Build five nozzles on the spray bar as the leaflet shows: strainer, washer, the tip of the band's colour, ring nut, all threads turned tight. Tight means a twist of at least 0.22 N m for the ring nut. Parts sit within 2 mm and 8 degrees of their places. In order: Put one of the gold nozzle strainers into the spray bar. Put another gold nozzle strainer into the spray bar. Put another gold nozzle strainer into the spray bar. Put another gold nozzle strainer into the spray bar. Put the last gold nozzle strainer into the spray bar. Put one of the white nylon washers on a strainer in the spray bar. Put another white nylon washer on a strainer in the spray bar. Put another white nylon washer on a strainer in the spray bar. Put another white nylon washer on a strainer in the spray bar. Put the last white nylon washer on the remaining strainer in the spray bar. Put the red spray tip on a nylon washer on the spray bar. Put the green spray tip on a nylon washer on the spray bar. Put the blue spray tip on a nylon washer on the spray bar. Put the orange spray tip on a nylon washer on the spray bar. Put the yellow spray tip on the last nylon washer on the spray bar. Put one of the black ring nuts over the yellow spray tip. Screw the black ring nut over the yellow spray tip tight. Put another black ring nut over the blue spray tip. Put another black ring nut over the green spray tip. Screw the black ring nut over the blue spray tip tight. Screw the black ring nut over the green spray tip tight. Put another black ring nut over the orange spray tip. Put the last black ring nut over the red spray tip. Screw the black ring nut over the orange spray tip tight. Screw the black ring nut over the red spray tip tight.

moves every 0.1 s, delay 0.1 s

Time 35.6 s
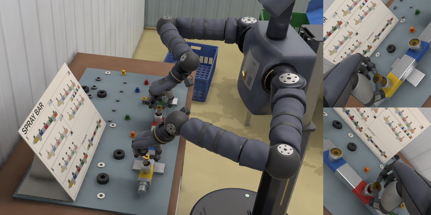C534 R509731587500600500401500487011t518528607i518563609m507545563r490542556l478542551e515684669 L500732517500600500589500454010t518471607i518437608m507455564r490458558l479459552e590683466

R500508501 L501508500
R500507501 L499507500
R500506500 L499506500
R500507500 L498505499
R500507500t499508496i502490495r500501500 L498505499
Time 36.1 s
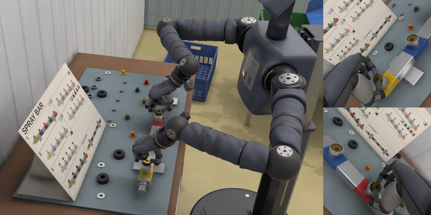C534 R509735587500600500401500487011t518528607i518563609m507545563r490542556l478542551e515686670 L501736517500600500589500454010t518471607i518437609m507455564r490458558l479459552e590684466

R500506501
Li500505498
Lt499497498
R499501500 Lt500496497i501506497m500500499r500499499l500499499
Lt500495497i501507497
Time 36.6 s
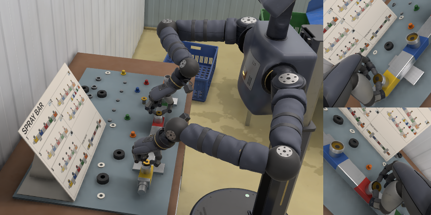C534 R510737588500600500401500487011t517528607i518564608m507545563r490543556l478542550e515687670 L500737517500600500589500454010t518471607i518437608m507455564r490458558l479459552e590685466

hold
L499502500t500494497i501508497m500500499r500500499
R498499500
hold
R499500500
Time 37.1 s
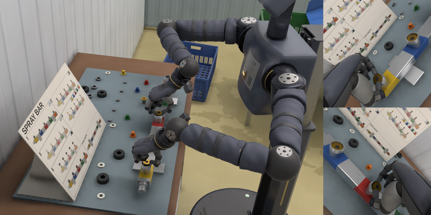C534 R509737588500600500401500487011t517528607i518564608m507545563r490543556l478542550e515687670 L500737517500600500589500454010t518471607i518437608m507455563r490457556l478458551e590685466

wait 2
Rt500504498i501495498 Lt500497498i501504498
R499499500t501500500i500499500 L499500500t500499500i500501500
R499497500t500498500i500502500 L499498500t500502500i500499500
R499495500t499497500i499503500 L498496500t500504501i500497500
R499493500t499495500i499506500m500500501 L498493500t499505500i499496500
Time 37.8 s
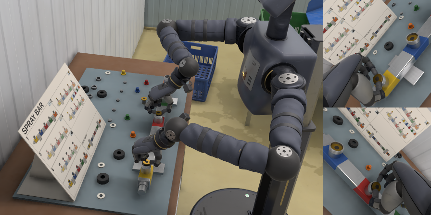C534 R509736588500600500401500487011t518528607i518564609m507545563r490543556l478542550e515687670 L500737517501600500589499454011t518471607i518436609m507455563r490457556l478458551e590685466

R498492500t499489500i499512499m500499505r500498503l500499501 L498492501t499507500i499491500m500501503r500501502l500501501
R495492500t498486508i498518509m500499506r500498507l501498505e499492503 L496492503t498512503i498485503m500501507r500501504l501502505
R491493500t498486510i499513509m500500506r500499505l501497505 L493493505t497514510i498483510m500502507l500501504
R488496500500500500500i499507507m500500506r500500502l501499506 L490495507m500500506r500501506
R486499499t498496504i500503503m500500505r500500502 L488498508m500500505l501502503
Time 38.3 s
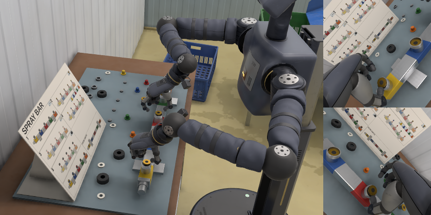C534 R507732587500600500401500487036t515512614i515583616m507544569r490541561l479540555e515684670 L498733518500600500589500454032t516486611i515420613m507457569r490458560l478460555e588685466

R486503499l500500503 L488503507t500502502r500501505l501502503
R489507499t501500500m500500502r500500502 L490506506t500502501r500500502l501501503
R493509499r500500502l500500501 L494509504r500500502
R496511500 L496511503
R497510500r500500502 L498513501t502498500
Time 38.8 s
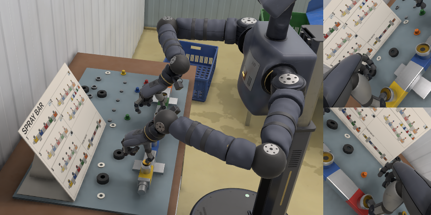C534 R501735587500600500401500487042t515508617i515586619m507543574r490541564l479539559e515686670 L492734521500600500589500454043t513493617i515414618m507457574r490460566l479461559e581686469

R497508500r500499501 L499515501
R497507499 L499517501t503498501
R497508499 L498515500501500501500
R498508500t500500501
Rt501500501 Lt503499500
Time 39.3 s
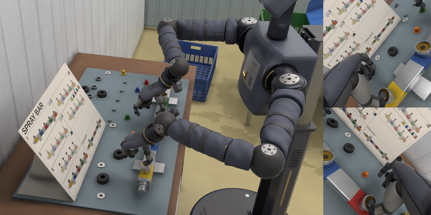C534 R500736586500600500401500487042t514508617i515586619m507544574r490540566l479539559e515687670 L492736522500600499589499454041t514492618i515414618m507457574r490460566l479461559e581687469

hold
hold
R498498501500495501500t502506493i501492488 L499507500t502494493i501508489
R497489504500489501500t502512489i501488488 L499503500t502488489i501512489
R497486518499485501500t501511490i501490491e508486531 L499497501t501489491i501510492
R498490534500483501500t499501499i499501500 L500488501t500499499i500498500e501493499
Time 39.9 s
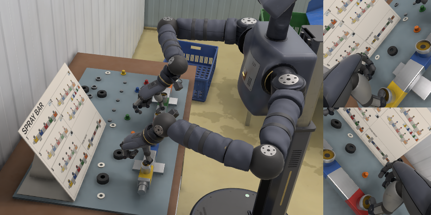C534 R499735587501600500402501479031t516515611i516577609m507543574r490540566l479539559e516685673 L491737521501600499589499454031t516485611i516423610m507457574r490460566l479461559e581687469

R499497544500482501500t500502498i500496499m500500499r500500499 L501482502t499500502i500498501m500500499r500500499l500500499
R497503548499482500500t500501499i500499499m499500500r500500501 L501482502t500494497i501506498m500500497r500500497l500500498
R496510547499482499500t501503497i501495498m500500499r500501500 L500484500t501492495i502510496l501500497
R496514544500483500500t501502499i500499500m500500501r500500501 L499484499t500500497i500503499m500500502r500500501l500500501
R497519542500483500500t500501500i500498500m501500500r499500500 L500486499t500501500
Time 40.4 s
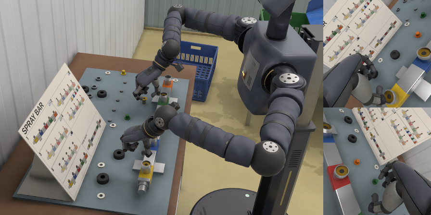C534 R497735612500600500417500445022t516521606i517572607m506544574r490540566l479539559e532683708 L491728522500600500589500454018t517477606i517431606m507457571r490460564l479461557e581683469

R497522541500482500500t500504499i500496499m500500498r500500498l500500498 L500488500t500501500i500501501m500500502r500500501
R497525540500482500500t500500501i500500501m499500500r499500500l500500501 L500490500i500499501r500500501
R497525536500483500500t501500501m500500501r500500501l500500501 L500493500t501499500
R498522525500484500500 L500497500t500499500
R499518515500487500500i500501500
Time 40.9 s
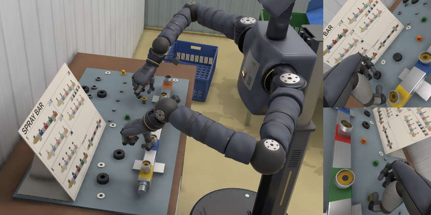C534 R494746631500600500437500423020t517522606i517571608m506543574r490540566l478539559e545685721 L492723522500600500589500454020t517478606i517429608m507457574r490460566l478461559e581682469

R499511507500493501500
hold
hold
hold
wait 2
R502501499501499499500
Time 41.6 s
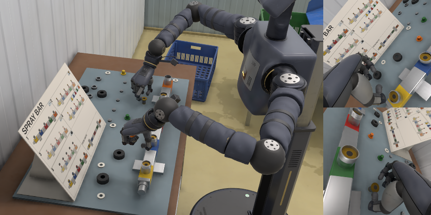C534 R494751636499600499446499416020t517522607i517572608m507544574r490540566l478539560e547686723 L492723522500600500589500454020t517477606i517428608m507457574r490460566l478461559e581682469

hold
R501500500500500500500
hold
hold
R500504500t500505500i500496500
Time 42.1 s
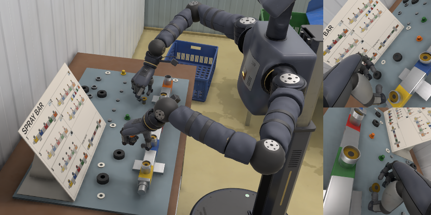C534 R494751635500600500447500415020t517522607i517572608m507544574r490540566l478539560e547686723 L492723522500600500589500454020t517477606i517428608m507457574r490460566l478461559e581682469

R500508500i500495500
R500506500i500495500
Ri501495500
Rt500501500i501495500
Rt500502500i500495500
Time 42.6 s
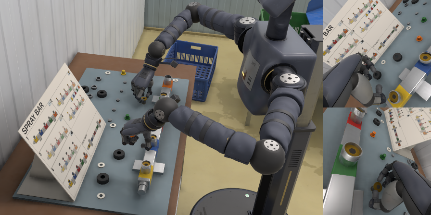C534 R494754635500600500447500415012t517527607i517566608m507544574r490540566l478539560e547687722 L491723522500600500589500454020t517477606i517428608m507457574r490460566l478461559e581682469

Rt500503500i500495500
Rt500500499i500499499
Rt500503498i501496498m500500498r500500498l501500498
Rt500506497i501494496m500500497r500500497
Rm500500497r500500497l501500497
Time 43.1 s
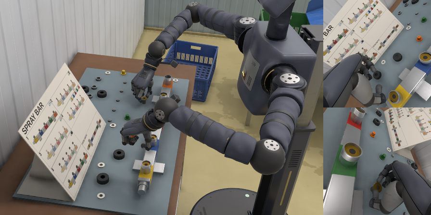C534 R494754635500600500447500415010t517528607i518563608m507544573r490540565l479539559e547687722 L491723522500600500589500454020t517477606i517428608m507457574r490460566l478461559e581682469

Rt501507497i502491496m500500497r500500497
R500499501m500500497r500500497l501500498
R503489503500497500500t500507497m500500497r500500497l500500498
R508478507500494500500m500500497r500500497l500500498e509489507
R518469514500491500500e519485513
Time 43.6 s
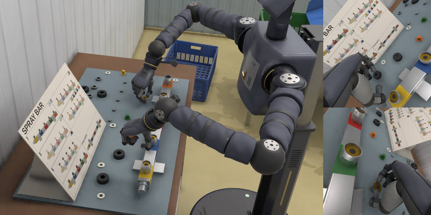C534 R495750637500600500449500414009t518529607i518563609m507544568r490540561l479540555e549685724 L491723522500600500589500454020t517477606i517428608m507457574r490460566l478461559e581682469

R526464520500490500500m500500497r500501497l500501498
R530462524500490500500
R531464525500490499500i501490495m500500497l500501498
R533470527500489499500m500501498r500501498l500501498
R533478527500489499500
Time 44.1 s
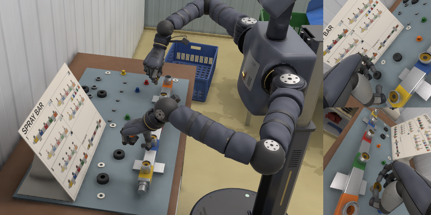C534 R508733648499600500464500407009t518529607i518563609m507544565r490541558l478541553e564680733 L492723522500600500589500454020t517477606i517428608m507457574r490460566l478461559e581682469

R527495522500491499500m500501499r500501499l500501499
R518509514500493499500
R508510507500496499500r499502500
hold
hold
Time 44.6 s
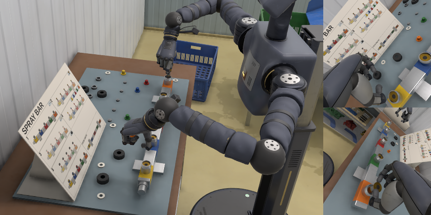C534 R519731658500600500478500402010t518529607i518563609m507545563r490543556l478542551e578679737 L492723522500600500589500454020t517477606i517428608m507457574r490460566l478461559e581682469

hold
R500504500
R499509499
R499510499500499500500
R499509500
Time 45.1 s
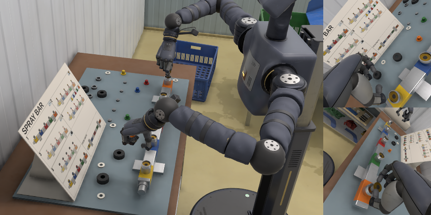C534 R519732658500600500478500402010t518529607i518563609m507545563r490543556l478542551e577679737 L492723522500600500589500454020t517477606i517428608m507457574r490460566l478461559e581682469

R500507500
R501506500
R501505500
R501505500
hold
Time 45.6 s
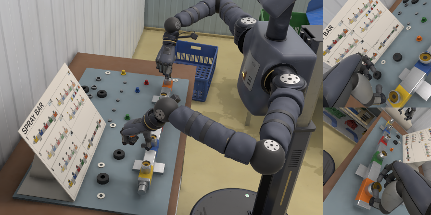C534 R519736658500600500479500402010t518529607i518563609m507545563r490543556l478542551e577680737 L492723522500600500589500454020t517477606i517428608m507457574r490460566l478461559e581682469

hold
hold
Rt499503499i501494497
R500498500t501500500i500499500
R500496500t500498500i500502500
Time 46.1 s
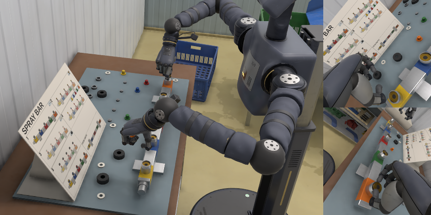C534 R519737658500600500479500402010t518529607i518563609m507545563r490543556l478542551e577680737 L492723522500600500589500454020t517477606i517428608m507457574r490460566l478461559e581682469

R500495500t500497500i500503500
R500494499t499495501i499505500
R499492498t499491500i499510499m500499504r500498503l501498502
R498492495t497487505i497517505m500499506r500499503l500499503
R498493492t496486510i498517510m500500506r500498507l501498506
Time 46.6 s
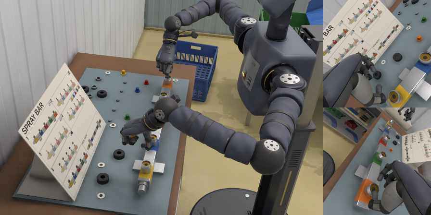C534 R519734657500600500479500402022t517521607i517572609m507544565r490542558l478541552e576679737 L492723522500600500589500454020t517477606i517428608m507457574r490460566l478461559e581682469

R497496488t498490509i499511509m499500506l500500504
R496499486t498495505m499500505r500500503l500500502
R496503487t499498502i500500501m500499504r500500502l500500502
R496506489t500499501r500500502
R498508493t501499500m500500501
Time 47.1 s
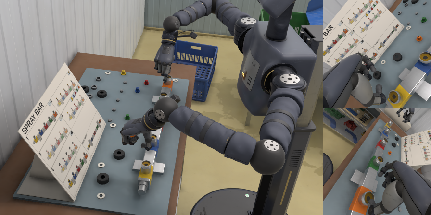C534 R517733651500600500479500402041t514508618i515586619m506544573r490541564l478540557e571680735 L491723522500600500589500454020t517477606i517428608m507457574r490460566l478461559e581682469

R499509496l501500501
R500509498r500499501
R500507499
R500507500l500499501
R500509500
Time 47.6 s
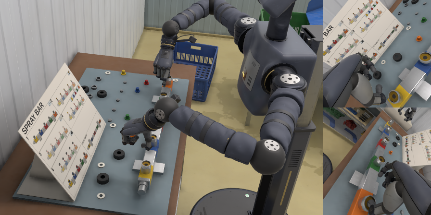C534 R517736649500600500479500402042t514507617i515586619m506544574r490540566l479540559e568681734 L492723522500600500589500454020t517477606i517428608m507457574r490460566l478461559e581682469

Rt501501501
hold
hold
R500505500t501506493i501492489 L491509495
R500500500t502512489i502488489 L483519488
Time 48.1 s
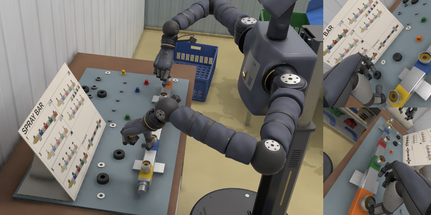C534 R517736649500600502479502402041t515508617i515585618m506544574r490540566l478539560e567681734 L492723521500600500589500454020t517477606i517428608m507457574r490460566l478461559e580683469

R499493499t502511490i502489491 L476529482
R499485499t500501499i500501500 L472534478e488509507
R501480500t500503498i500496499m500500499r500501499l501500499 L471538476
R501479500t500501499i500499499m501500500r500501500l501500500 L470538476
R500481500t501504497i501495497m500500499r500500499l500500499 L469538476
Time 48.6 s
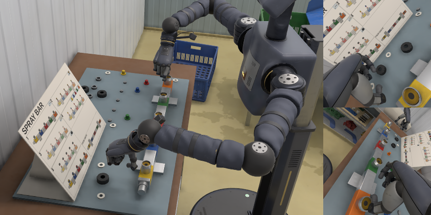C534 R517730649500600500479500402024t516519608i516573608m506544574r490540566l479539559e568680735 L478741510500600500589500454020t517477606i517428608m507457574r490460566l478461559e572690474

R499484500t500502499i500499500m500500501r500500501l500500501 L470536477
R500488500t500500499i500498500m499500500r501500500l500501500 L476530481
R500490500t500503499i500496499m500500498r500500498l500501498 L483522487
Rt500499500i500500501m500500501r499500500l501500500 L491511493
Rt500500501m500500501r500500501l500499501
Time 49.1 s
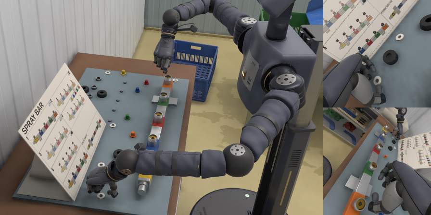C534 R517723648500600500479500402019t516523605i517569606m506544573r490540565l479540558e568679734 L465757499501600500589500454020t517477606i517428608m507457574r490460566l478461559e563697481

Rr500500501
Ri500501500 L500500500
hold
L500501500t501496500i501505499
L500504500i501505500
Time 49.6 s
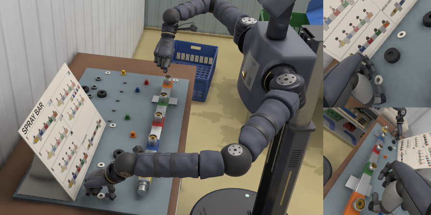C534 R517723649500600500479500402020t516522607i517571608m506544574r490540566l478539560e568679734 L465757499500600500589500454019t517477606i517430608m507457574r490460566l478461559e563697481

L500508500i500505500
Lt500498500i500505500
L500502500t500498500i500505500
Lt500498500i501505500
Lt500497500i500505500
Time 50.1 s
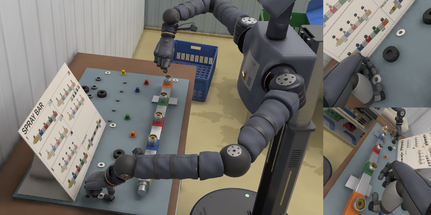C534 R517723649500600500479500402020t516522607i517571608m506544574r490540566l478539560e568679734 L465759499500600500589500454011t517473606i518437608m507457574r490460566l478461559e563698482

Lt500499499i500501499r500500499
Lt500497498i500503498m500500498r500500498l501499499
Lt500494497i501506496m500500497r500500497l501500497
Lt500495498i501506497m500500497r500500497l501500497
L501499500m500500497r500500497l501500497
L504492502m500500497r500500497
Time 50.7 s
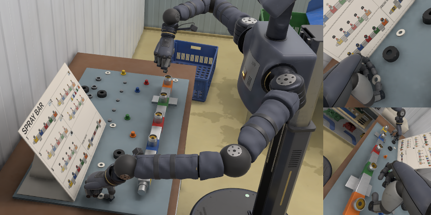C534 R517723649500600500479500402020t516522607i517571608m506544574r490540566l478539560e568679734 L465759499500600500589500454010t517471606i518436608m507457571r490460563l479461557e563698482

L508482504m500500497r500500497l500500498
L518474508e515484484
R501499500 L528470513m500500497r500500497l500500498e523480479
L534468516
L535469516m500500497r500499498l500499498
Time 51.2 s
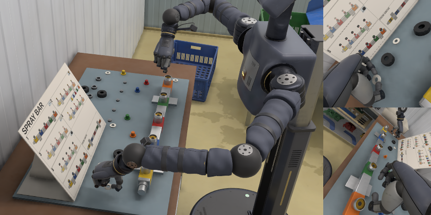C534 R517723649500600500479500402020t516522607i517571608m506544574r490540566l478539560e568679734 L474747504500600500589500454010t517471607i518437608m507457566r490460559l479461553e573690473

Re501496500 L535470516
L536472517
L538478518m500499499r499499499l500499499
L537487518
L527499513
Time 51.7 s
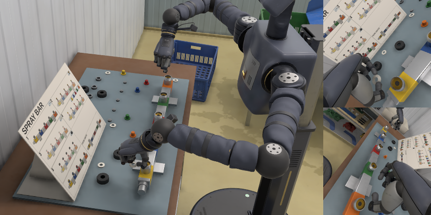C534 R517723649500600500479500402020t516522607i517571608m506544574r490540566l478539560e568678734 L492734513499600500589500454010t517471607i518437608m507456564r490459557l478460552e585684467

L516510507m500499499r500499499l500499500
L507510503
hold
hold
L500500501
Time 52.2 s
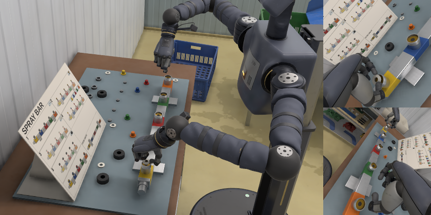C534 R517723648500600500479500402020t516522607i517571608m506544574r490540566l478539560e568678734 L500736517500600500589500454011t518471607i518437608m507455563r490458556l478458551e591684466

hold
hold
hold
L500502500
L500504501
L501505501500499500500
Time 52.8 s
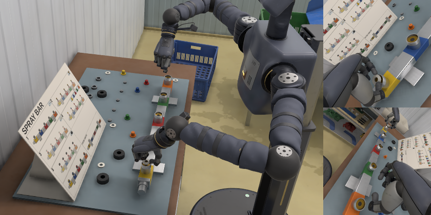C534 R517723649500600500479500402020t516522607i517571608m506544574r490540566l478539560e568678734 L500736518500600500589500454011t518471607i518437608m507455563r490458556l478458551e590684466

L500504500
L500502499500500500500
hold
hold
R502501507500489500500 L500500500t500497498i501505498
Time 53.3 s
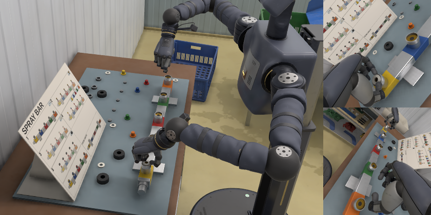C534 R517723649500600500479500402020t516522607i517571608m506544574r490540566l478539560e568678734 L500738518500600500589500454011t518471607i518437608m507455563r490458556l478458551e590685466

R506502515500478500500 Lt500499499i500502499
R509504523500470500500 Lt500501500i500499500
R511508529500465500500 L499498501t500503500i500498500
R511513532500463500500 L496492502500502500500t499504500i499496500
R512516533500463500500 L490487505500504500500t499505500i499493500m500501504r500500503l501502502
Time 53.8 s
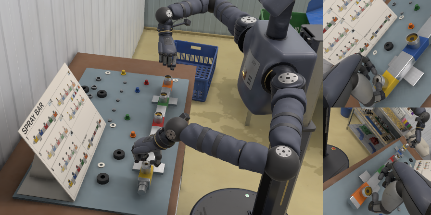C534 R521725660500600500528500404020t516522607i517571608m506544574r490540566l478539560e569679735 L500737518500600500589500454013t518473607i518435608m507455563r490458556l478458551e590685466

R512519532501463500500 L475491512500505500500m500502507r500501504l500501502
R512521531501463500500 L461498520500506500500m500502507r500503504l501502505
R510524530501463499500e491501497 L456507522500506500500m500500506r500501505l500500504e474504511
R510526529501463499500 L456514522500506500500m500500505r500501505l500501502e458508525
R509527526501462500500 L458521520499506500500r500499503l500500502
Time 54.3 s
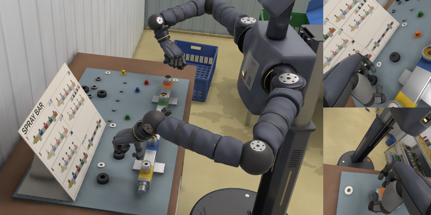C534 R526737677500600499584500445020t516522607i517571608m506544574r490540566l478539560e566680734 L482736525500600500584500445020t517477607i517429608m507457571r490460562l478460556e574686472

R509530521501462500500 L463528519500506500500r500500502
R506533515501463500500 L467534517500506500500r500500502
R504532510501464500500 L470535515500506501500l500500502
R502526505501468500500 L478531510500506501500
R501518501500474500500 L487525506500504501500
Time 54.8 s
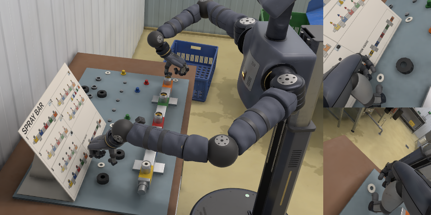C534 R529754687500600500599500512020t516522607i517571608m506544574r490540566l478539560e560684731 L463752535501600500576499435020t517478607i517429608m507457574r490460566l478460559e554695488

R500509500500485500500 L495513502500502501500l501501501
R501502500 L499503500
hold
hold
R500505500t501504500i501496500 L500505500t501496500i501504500
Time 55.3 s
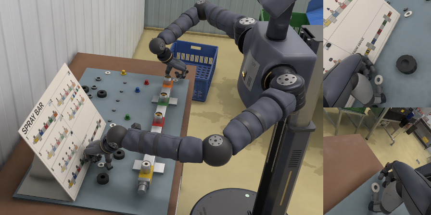C534 R529757687500600500595500530020t516522607i517571608m506544574r490540566l478539560e557686729 L460757535500600500574500433020t517478607i517429608m507457574r490460566l479461560e551699493

R500508500t501505500i501495500 L500509500t501495500i501505500
R500506500i501495500 Li501505500
Ri500495500 Li500505500
Rt500502500i500495500 Li500505500
Rt500502500i500495500 L501501500t500498500i500505500
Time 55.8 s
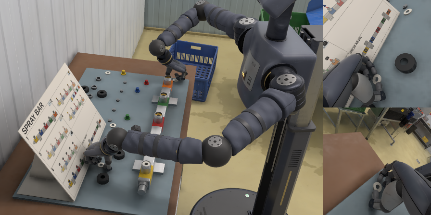C534 R529760687501600500595499530012t517527607i518565608m506544574r490540566l478539560e556687729 L460759535500600500574500433011t518472607i518436608m507457574r490460566l479461560e551700493

Rt500503500i500495500 Lt500497500i501505500
Rt500500499i500499499 Lt500499499i501502499r500500499l500500499
Rt500502498i501497498m500500498r500500499l501501499 L500501500t500496498i501504498m500500498r500500497l500499498
Rt500503498i501496498m500500497r500500497l501500497 Lt501494497i501506497m500500497l501500497
Rt501504499i501495498m500500497l501500497 Lt500494497m500500497r500500497l501500497
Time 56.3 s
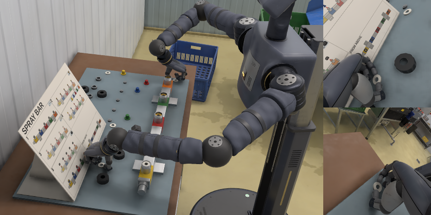C534 R529760687500600500595500530010t517528606i518564608m506544572r490540565l479539558e556687729 L461759535500600500574500433010t518472607i518437608m507457572r490460564l479461558e551700493

Rt500504499i501494498m500500497r500500497 Lt500495497m500500497r500500497l501500497
R500495500500501500500t500505498i501493497m500500497r500500497l501500497e501496501 L500498500m500500497r500500497
R500484500500504500500i501492497m500500497e504492503 L501491501m500500497r500500497l500500498
R500470500500508500500t500506497m500500497r500500497l500501498e507490504 L507485502
R500459499500510500500m500500497r500501497l500501498 L516482505m500500497r500499497l500500498
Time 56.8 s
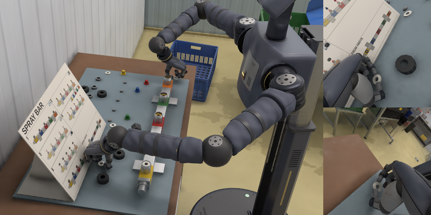C534 R529752687500600500597500524010t518528607i518563608m506544568r490540560l479539554e558684730 L462756536500600500574500433010t518472607i518437608m507457568r490460560l479461554e552698492

R499455494500510501500 L524481508
R496457483500511500500m500500497r500501498l500501498 L527480509m500500497l500499498e514487481
R492466471500511499500 L527480509m500499498r499499498e514486482
R488479460500511500500 L528482509e514489484
R486490453500511500500m500501499r499501499l500501499 L528482509e513490486
